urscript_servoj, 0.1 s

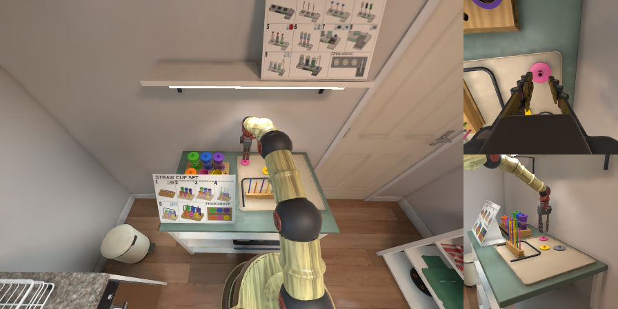R joints -7 49 19 53 0 58 -81, 797 95 85, 0 0 -100, 100 -4 0, 37. Torso joints 276. Base. Camera 61 193 916, 67 0 -75, 1 -100 0
servoj([-0.1229, 0.8554, 0.3358, 0.9293, -0.0029, 1.0181, -1.4054])
rq_move(184)
set_torso([0.276])
set_base([0.000, 0.000, 0.0000])

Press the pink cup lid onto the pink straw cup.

servoj([-0.1232, 0.8792, 0.3476, 0.9252, -0.0032, 0.9870, -1.4050])
